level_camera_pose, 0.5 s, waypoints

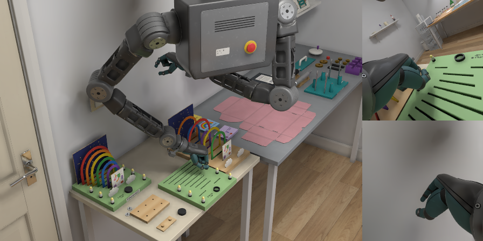R -119 841 1910, -74 61 27, -44 -75 49, 11, tips 15 29 124, 15 65 126, 6 44 74, -10 40 66. L 65 1195 1649, 24 97 2, -96 24 -10, 0, tips 35 -65 102, 21 -42 64, 5 -41 64, -10 -38 59. Base. Camera 1244, -1 50 87, 100 3 0
R470710727426561527456425549011t500500500i500500500m500500500r500500500 L516799662524597502404524490000t500500500i500500500m500500500r500500500 B500500500

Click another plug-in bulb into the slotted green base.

R470710727426561527456425549012r500500499 L518809665524597502404524489000r501500500
